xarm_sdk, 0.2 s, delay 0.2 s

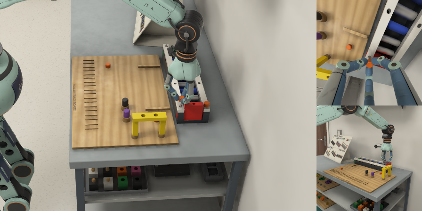R 621 -210 956, 0 0 -100, 99 -17 0, 11, tips 0 -13 145, 13 7 146, -12 7 145. Base. Camera 344 -1460 1951, 13 77 -63, 99 -11 6
arm.set_servo_cartesian([620.7, -209.5, 955.5, -180.0, -0.1, 80.2])
arm.set_gripper_position(68)
arm.move_thumb(0.0, -12.6, 145.1)
arm.move_index(12.7, 6.8, 145.5)
arm.move_middle(-12.2, 6.7, 145.5)
base.move(0.0, 0.0, 0.0)

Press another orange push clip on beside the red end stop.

arm.set_servo_cartesian([620.8, -209.7, 948.5, -180.2, 0.3, 80.2])
arm.set_gripper_position(0)
arm.move_thumb(0.0, 4.9, 135.1)
arm.move_index(-12.1, -7.3, 128.5)
arm.move_middle(12.2, -5.8, 129.3)
